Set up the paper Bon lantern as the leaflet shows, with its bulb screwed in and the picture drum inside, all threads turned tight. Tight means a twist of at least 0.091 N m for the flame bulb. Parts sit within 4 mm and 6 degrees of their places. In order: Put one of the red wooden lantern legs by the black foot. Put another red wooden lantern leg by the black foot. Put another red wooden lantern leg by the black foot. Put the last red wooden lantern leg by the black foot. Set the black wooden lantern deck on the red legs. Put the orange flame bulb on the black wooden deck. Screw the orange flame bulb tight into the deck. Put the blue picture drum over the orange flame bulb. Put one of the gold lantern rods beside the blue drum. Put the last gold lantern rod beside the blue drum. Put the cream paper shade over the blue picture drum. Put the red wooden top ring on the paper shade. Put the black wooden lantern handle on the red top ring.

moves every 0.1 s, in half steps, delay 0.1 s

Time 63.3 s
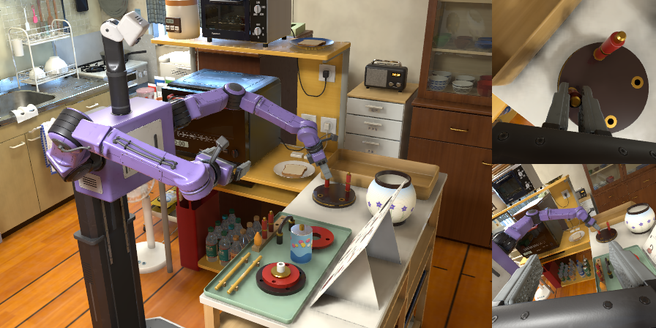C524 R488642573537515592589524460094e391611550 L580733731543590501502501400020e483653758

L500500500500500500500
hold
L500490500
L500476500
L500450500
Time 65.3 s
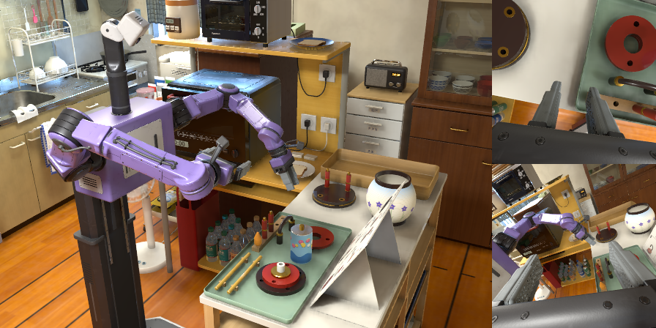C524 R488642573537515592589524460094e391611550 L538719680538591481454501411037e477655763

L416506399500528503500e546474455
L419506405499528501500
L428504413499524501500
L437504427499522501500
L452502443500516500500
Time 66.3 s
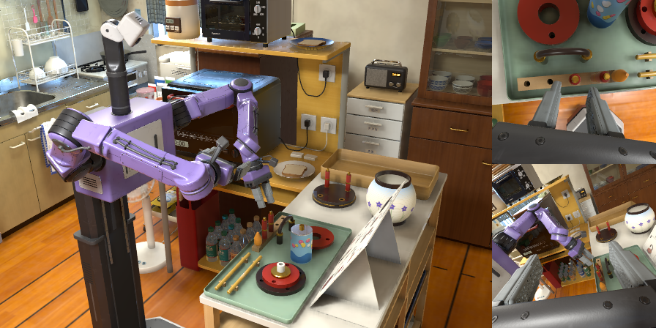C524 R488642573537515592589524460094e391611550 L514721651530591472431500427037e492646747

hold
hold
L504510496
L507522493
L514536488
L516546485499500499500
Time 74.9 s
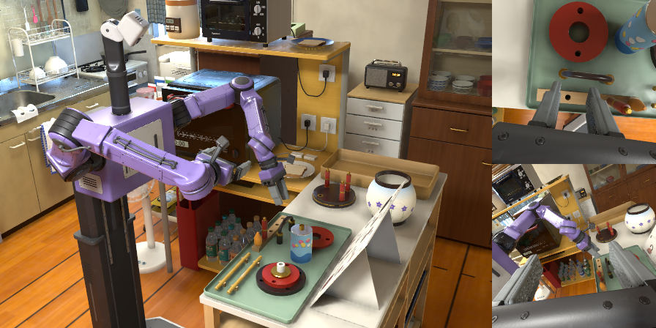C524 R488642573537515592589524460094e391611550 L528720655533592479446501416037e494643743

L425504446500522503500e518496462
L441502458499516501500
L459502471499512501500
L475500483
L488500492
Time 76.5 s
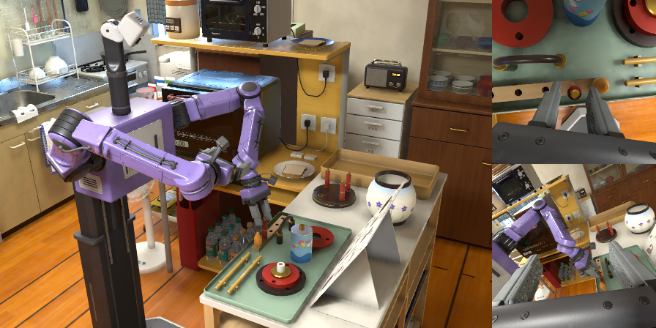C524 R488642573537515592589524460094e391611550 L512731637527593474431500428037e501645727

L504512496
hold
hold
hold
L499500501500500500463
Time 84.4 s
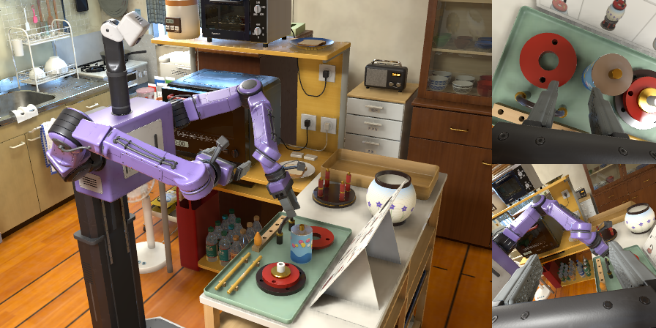C524 R488642573537516592589524460094e391611550 L535716626541590486468500405044e502638712

L450498385498514496500
L450496385498514496500
L452500386500514497500
L456512393499514499500
L460530407499512499500
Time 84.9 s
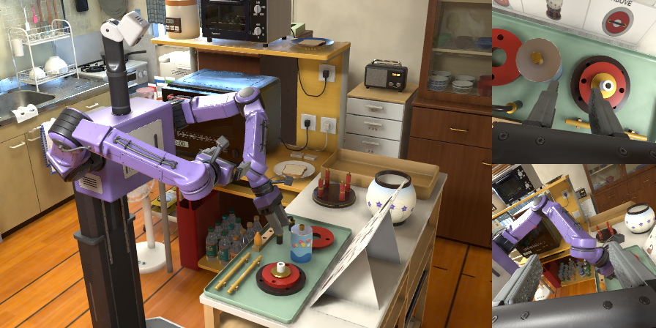C524 R488642573537516592589524460094e391611550 L524716599541589481458500409044e500639689

L473546435499508499500
L484554461
L496548483499502499500
L500536494499502499500
L500520500
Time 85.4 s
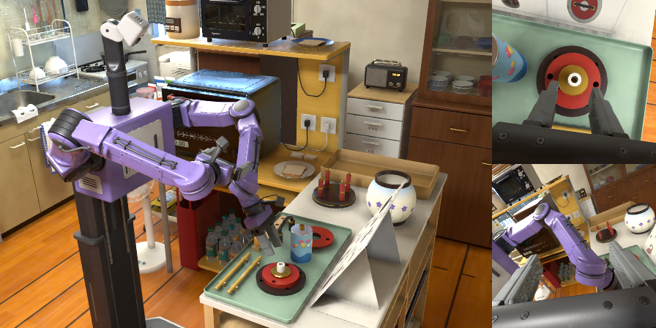C524 R488642573537515592589524460094e391611550 L518725584541589479453501412044e497646675

hold
hold
hold
L508514497
L514528494
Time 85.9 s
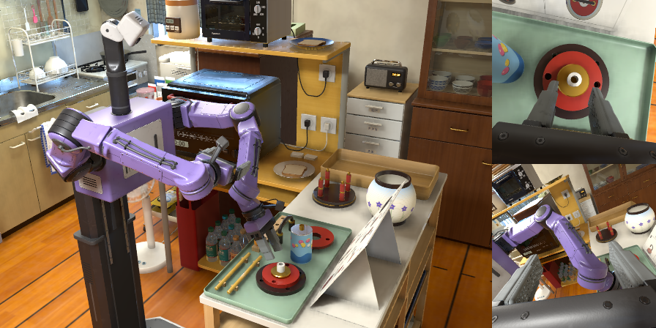C524 R488642573537515592589524460094e391611550 L518728584541588478452500412044e497648675

L521544489
L525548487499500499500
L521544489
L515532492
L510516495
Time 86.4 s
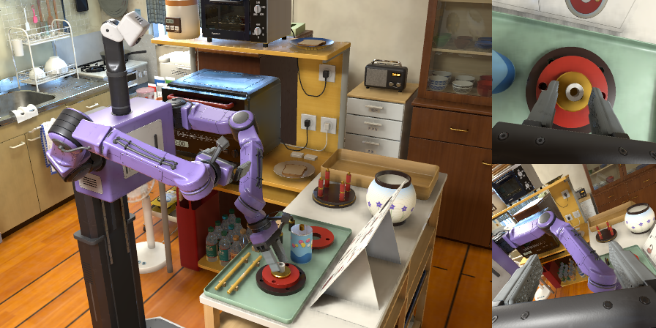C524 R488642573537515592589524460094e391611550 L523737582541588478452500412044e495655671

hold
hold
hold
L500500500500500500460
L500500500500500500460
L499500501500500500467
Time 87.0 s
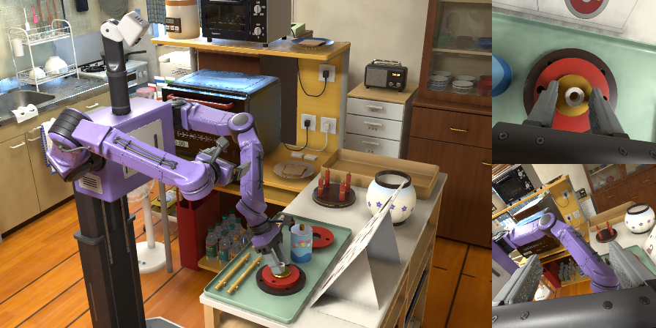C524 R488642573537515592589524460094e391611550 L524739581541588477452500412033e495656670

hold
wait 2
L500484500
L500466500
L501434499
L500412500
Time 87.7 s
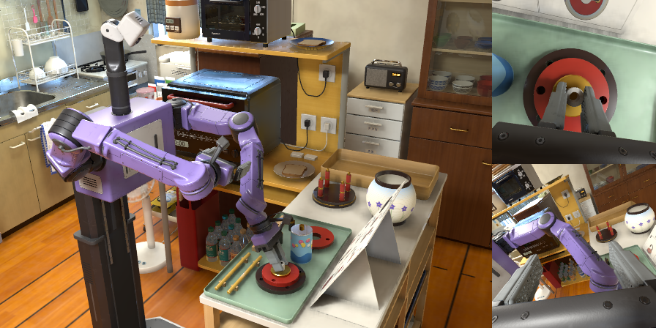C524 R488642573537515592589524460094e391611550 L523737581541588478452500412024e495655671

L500390503
L502378507
L509376519
L517384537500498500500
L529406564
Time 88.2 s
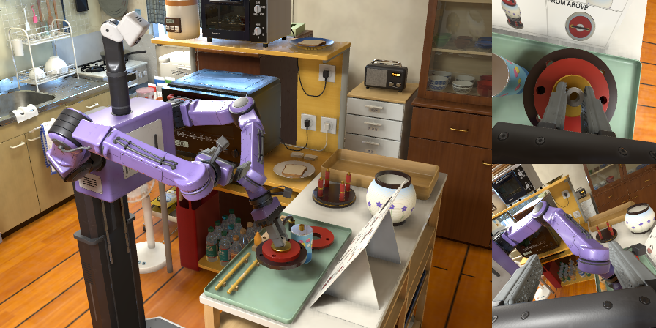C524 R488642573537515592589524460094e391611550 L524713583541588477452500412024e496642676

L540430587
L551460605500498500500
L554484613
L554500616
L553506618500498500500
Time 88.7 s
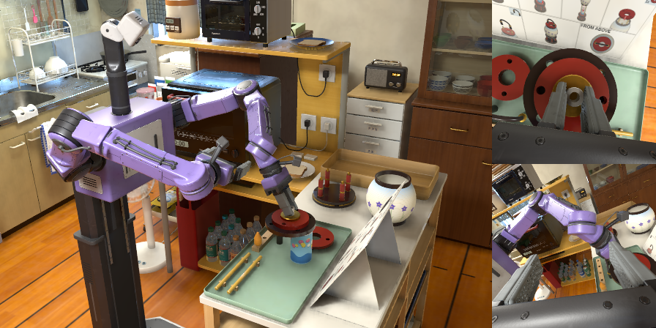C524 R488642573537515592589524460094e391611550 L533699602542588477453500412024e500633696

L554506616
L553508618501496501500
L552508615
L552510615
L552508615500498500500
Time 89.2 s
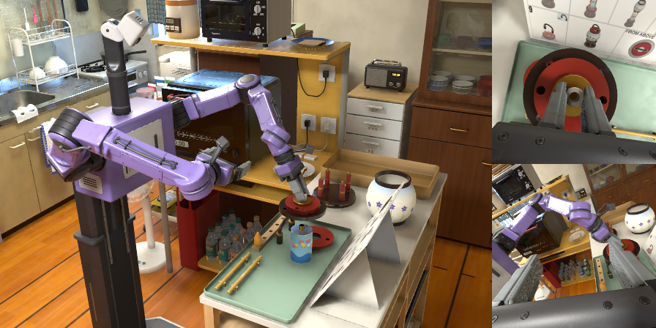C524 R488642573537515592589524460094e391611550 L545701628542588478454500411024e501635719

L553506618
L551508616
L552508615501498499500
L552508615
L551508614
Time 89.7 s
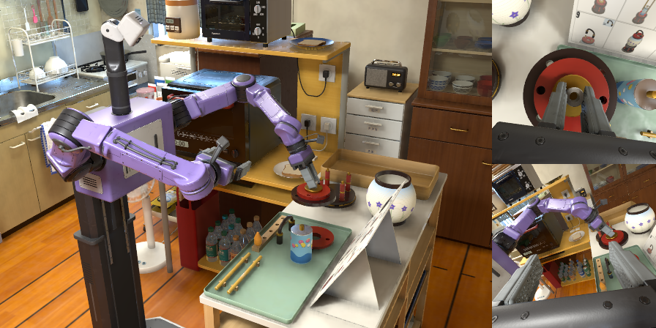C524 R488642573537515592589524460094e391611550 L557703655542588479455500411024e495640739

L551506614500496500500
L551506614
L552506615
L551508614
L549506609500498500500
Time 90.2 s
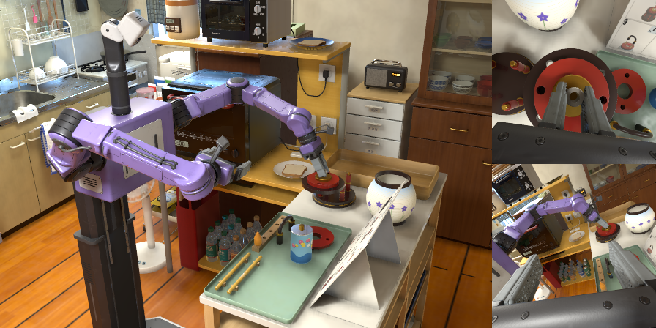C524 R488642573537515592589524460094e391611550 L569705681542588479457500410024e488646752

L546506601
L540504587
L533504571501498499500
L522502550
L514500535
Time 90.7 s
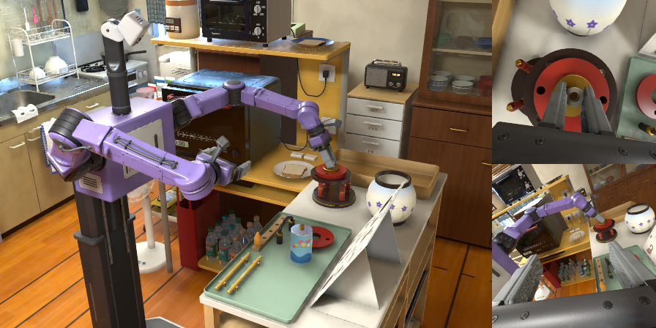C524 R488642573537516592589524460094e391611550 L579707703542588480457500410024e484649757

hold
L502498507
hold
hold
L506498514
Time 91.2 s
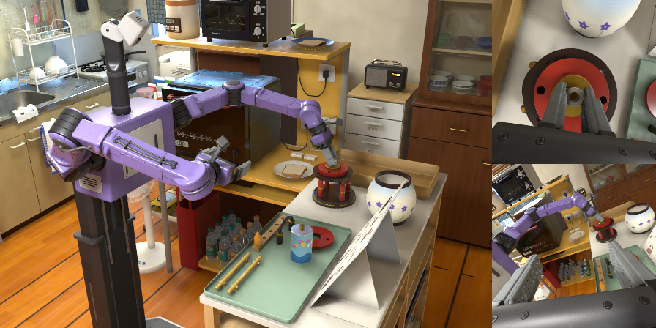C524 R488642573537515592589524460094e391611550 L581707707543588480458500409024e484650757

L513500531
L519504544
L519510547
L514518535
L508526518
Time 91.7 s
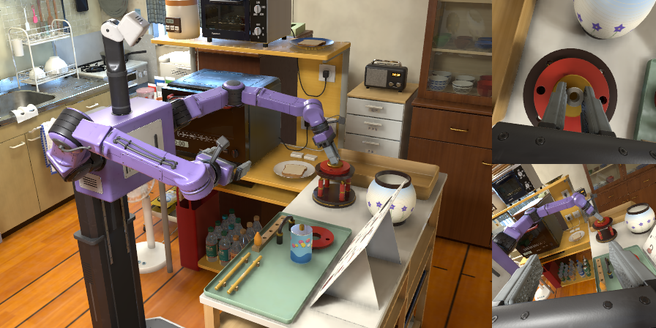C524 R488642573537516592589524460094e391611550 L584708714543588480458500409024e484650757

L502526504
L499522501
L497520500
L499518501
hold
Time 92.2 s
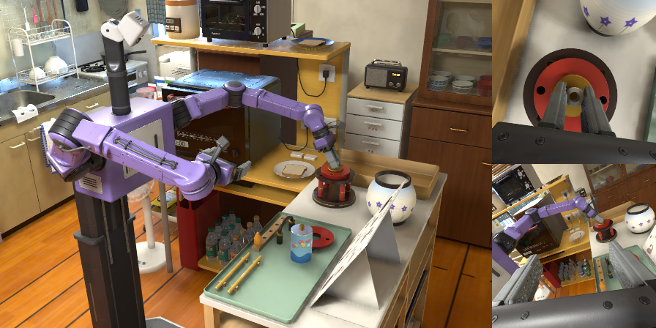C524 R488642573537515592589524460094e391611550 L585714716543588480458500409024e484651757

hold
L499498499
hold
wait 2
L500498500500500500518
hold
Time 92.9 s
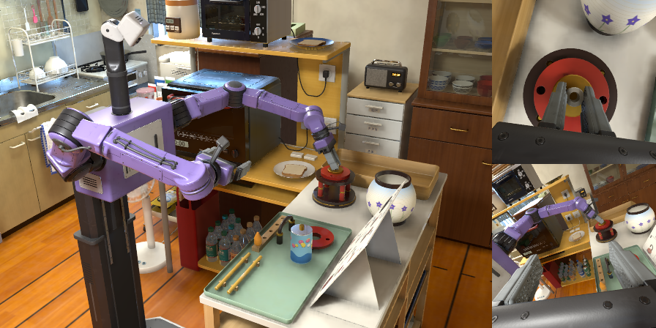C524 R488642573537515592589524460094e391611550 L585715716543588480458500409024e485651757

L499500499
hold
L500498500
L500486500
L499468501500500500504
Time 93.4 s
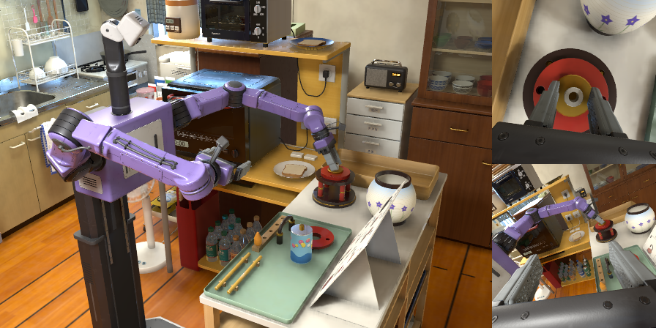C524 R488642573537515592589524460094e391611550 L585715716543588480458500409042e485651757

L491448498499496501500
L483440495497488503500
L465458488497476506500
L448484483496466510500
L440502480495460512500
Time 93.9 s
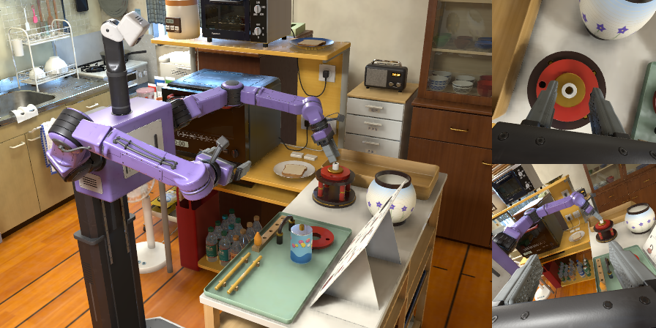C524 R488642573537515592589524460094e391611550 L582706715543589482464498407046e482650759

L438508479494460513500
L437510478494460513500
L437510478494458513500
L437510478495458512500
L435508479495458514500
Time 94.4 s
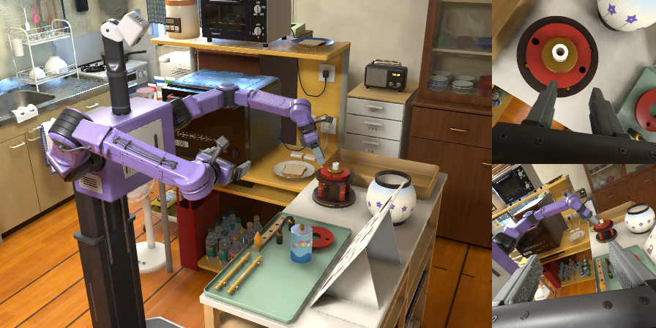C524 R488642573537515592589524460094e391611550 L568707711539592491495492400046e478653763

L434508478495460514500
L434508478495460514500
L435510476494460513500
L435510476494458513500
L435510476494458513500
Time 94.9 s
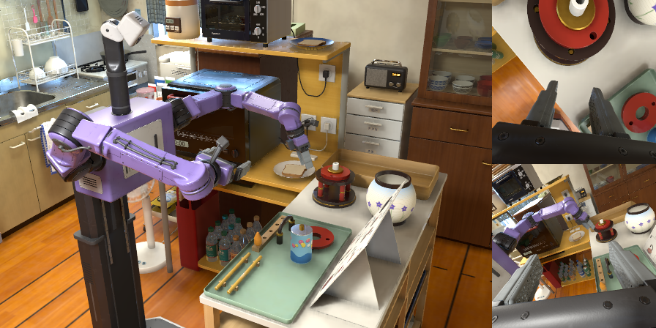C524 R488642573537515592589524460094e391611550 L554709706531595498529489405046e476655765

L434508478495458514500
L434508478495460514500
L435508476495460514500
L435510476494460513500
L435508476494458513500
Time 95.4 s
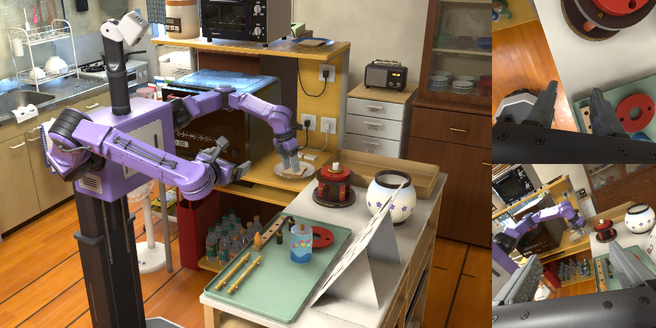C524 R488642573537515592589524460094e391611550 L539711700522598502559489420046e475656765

L435508476494458513500
L435508476495460514500
L435508476495460514500
L435508476495460512500
L438506476495462512500
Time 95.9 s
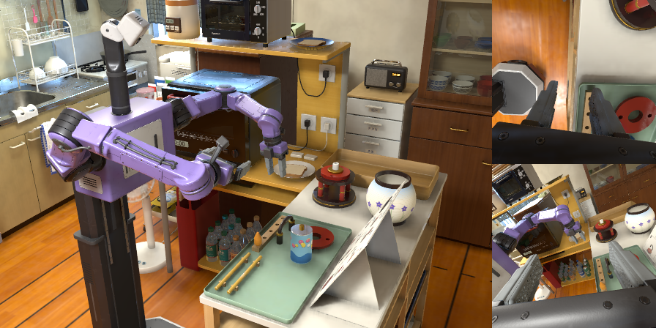C524 R488642573537515592589524460094e391611550 L524713695511599503583493444046e475656765

L442506477495464512500
L451504480495470512500
L460504485495474509500
L470504489497482506500
L480504493499488504500
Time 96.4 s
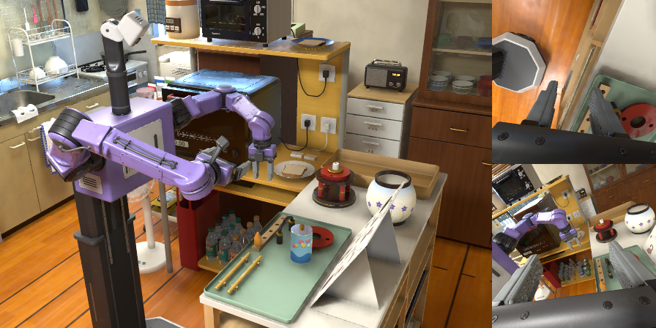C524 R488642573537515592589524460094e391611550 L511714690502600501595498469046e475656765

L488502495500494503500
hold
hold
hold
B500500499
B500500492
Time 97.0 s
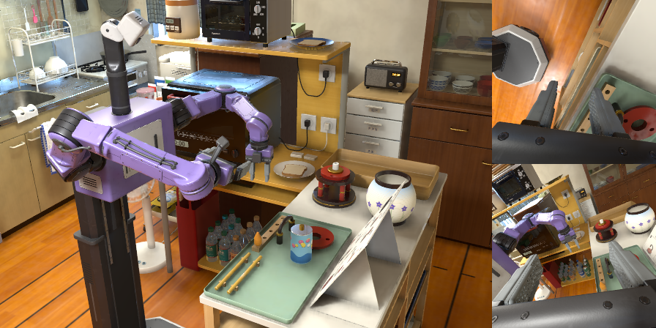C524 R488642573537515592589524460094e391611550 L509714689500600501597500474046e475656765

B500500479
B500500463
R497500494 L498498496 B500500449
L500498494 B500500438
R496500496 B500500431
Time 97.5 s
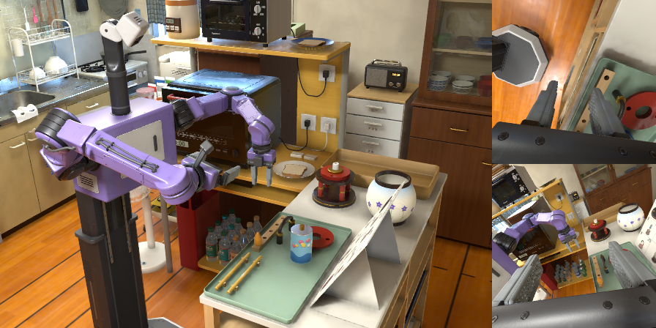C524 R479642564545516588584524452094e381611549 L511714677500600501594500465046e484656756

B500500426
R497500500 B499500425
B499500427
B499500433
B500500441
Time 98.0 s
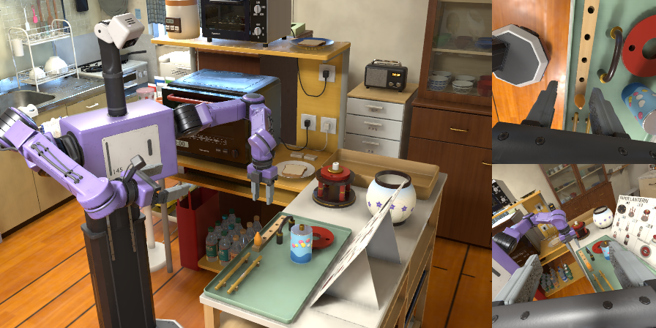C524 R453642544565515575571524434094e351611554 L510714646500600501583500444046e505656727

B500500453
R504498501 B499500468
R506498503 B499500484
R506498505 L502500507
hold
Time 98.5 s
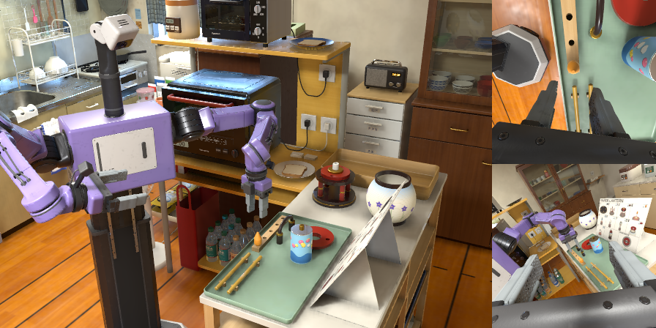C524 R430642533577515562558524422094e335611561 L505714624501600501572500430046e513656708

hold
hold
hold
hold
L500500500
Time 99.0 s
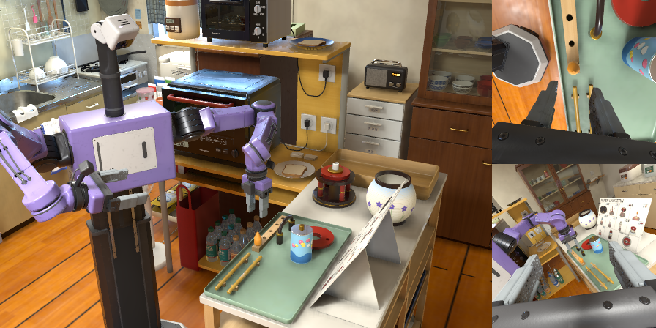C524 R431642534577515562558524422094e335611561 L505714625501600501572500430046e513656709

hold
hold
R500500500
hold
L500502500
L500512503
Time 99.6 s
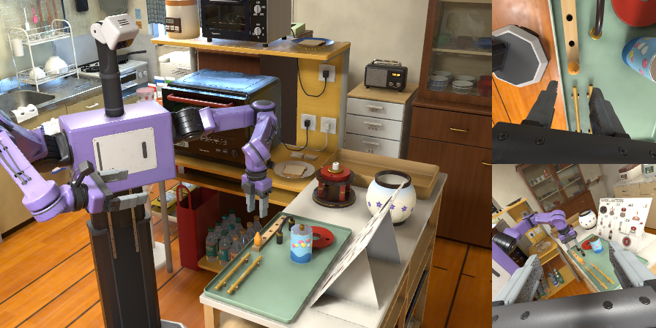C524 R431642534577515562558524422094e335611561 L505714625501600501572500430046e513656709

L500526503
L500542503499498501500
L500554503
L500556503
L500550503
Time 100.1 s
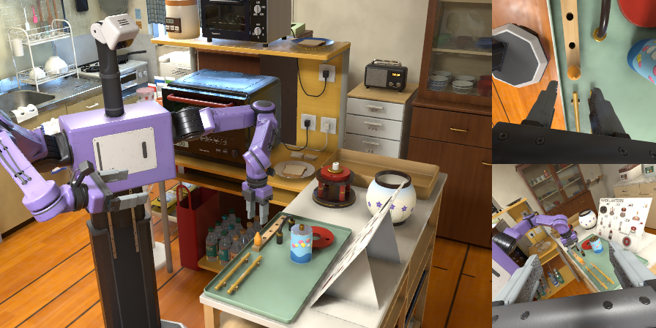C524 R431642534577515562558524422094e335611561 L506722626500600500572500431046e513657709

L500536500
L500524500
L500512500
hold
hold
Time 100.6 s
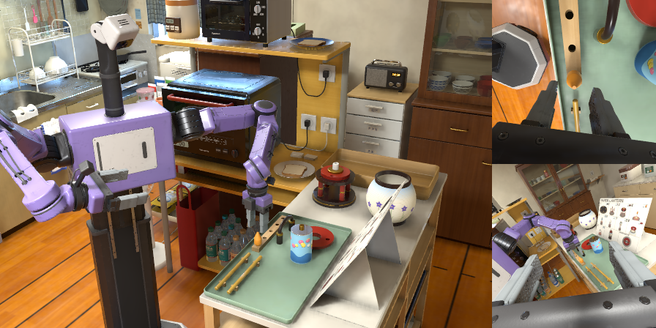C524 R431642534577515562558524422094e335611561 L506729626500600500572500431046e513657708

L500502500
L500510500
L500524500
L500540500
L500550500
L500552500
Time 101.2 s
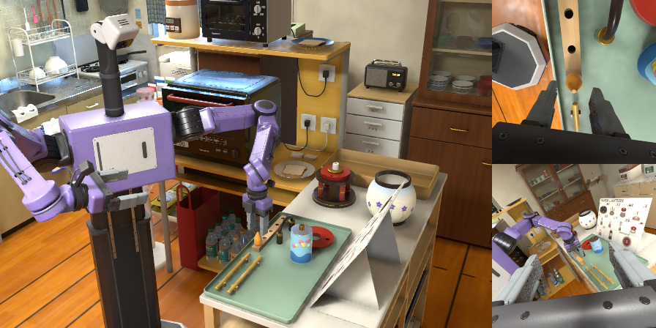C524 R431642534577515562558524422094e335611561 L506733626500600500572500431046e514656706

L500548500
L500538500
L499526501
L500514500
hold
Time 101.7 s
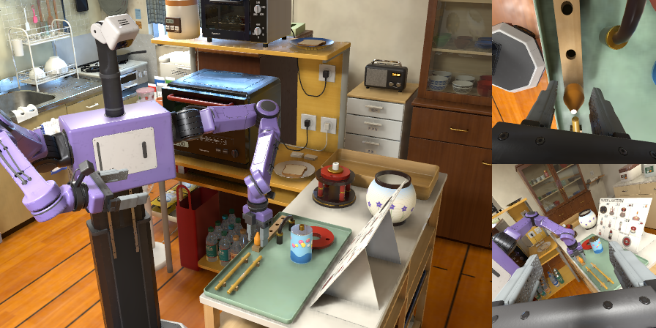C524 R431642534577515562558524422094e335611561 L506743626500600500572500431046e515655702

hold
hold
L500498500500500500460
L500498500500500500460
L500500500500500500460
